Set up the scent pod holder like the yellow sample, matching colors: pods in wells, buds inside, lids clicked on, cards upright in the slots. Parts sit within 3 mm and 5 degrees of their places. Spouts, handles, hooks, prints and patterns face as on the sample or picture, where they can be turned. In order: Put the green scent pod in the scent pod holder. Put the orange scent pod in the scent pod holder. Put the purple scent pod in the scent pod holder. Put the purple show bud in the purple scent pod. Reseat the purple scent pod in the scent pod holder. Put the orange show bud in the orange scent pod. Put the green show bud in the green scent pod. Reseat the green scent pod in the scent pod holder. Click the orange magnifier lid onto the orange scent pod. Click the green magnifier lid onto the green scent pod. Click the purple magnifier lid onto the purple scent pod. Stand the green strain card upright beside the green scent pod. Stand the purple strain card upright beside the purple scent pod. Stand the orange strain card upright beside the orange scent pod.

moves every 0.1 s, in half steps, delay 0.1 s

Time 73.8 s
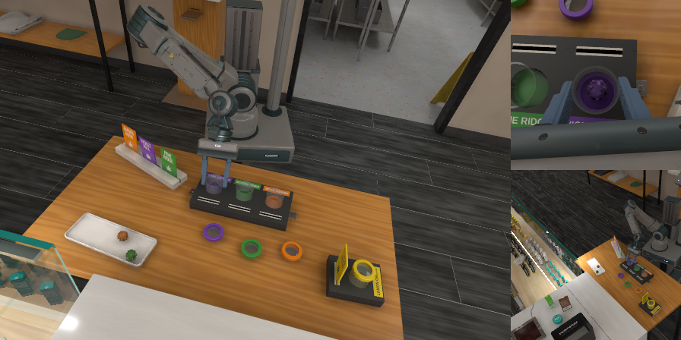C543 R487677419496581441400500507051e427601509

hold
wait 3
R500500500500500500517
hold
R501500502
hold
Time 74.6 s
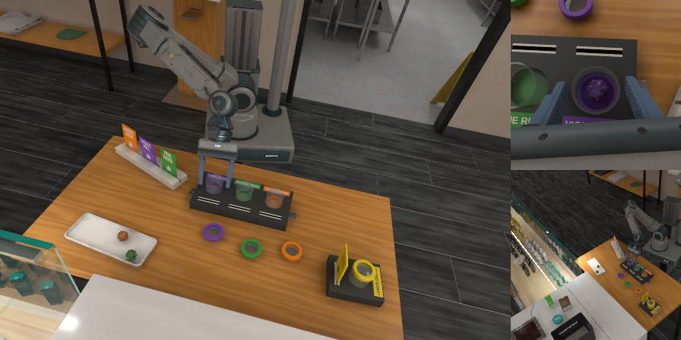C543 R487677419496581442400500507068e427601509

hold
R500492500
R500482500
R497464497
R492446494500502500500
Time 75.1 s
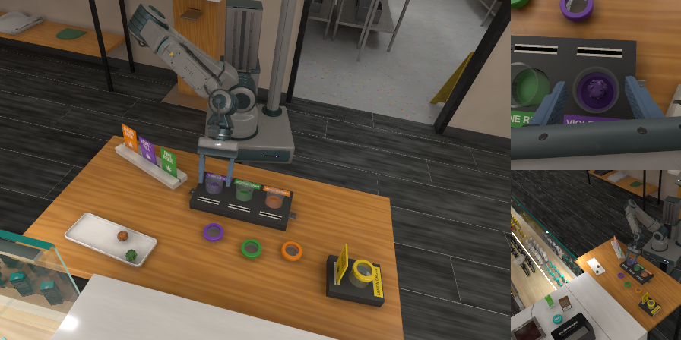C543 R487675420496581442400500507068e428600510

R476434481500506500500
R458428466500508500475
R437440449500512500500e494506502
R423460438500514500500
R418482433500516500500
